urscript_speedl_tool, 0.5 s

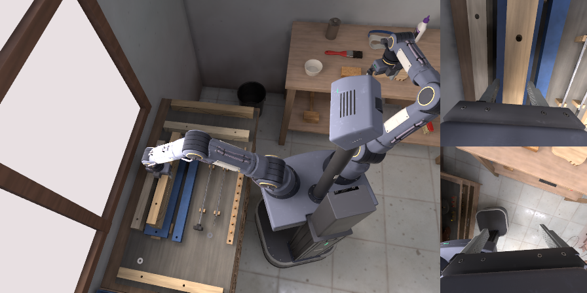R 600 1117 861, 0 100 0, 98 0 20, 110. L -407 1374 548, 0 100 2, 98 0 -18, 60. Base. Camera 1517, -8 89 45, 100 9 0

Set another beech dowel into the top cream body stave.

speedl(in_tool([0.000, 0.000, 0.000, 0.00, 0.00, 0.00]), a=5) # right
rq_move(0) # right
speedl(in_tool([0.023, 0.101, -0.067, 0.00, -0.06, -0.44]), a=5) # left
rq_move(187) # left
set_base([0.000, 0.000, 0.000])
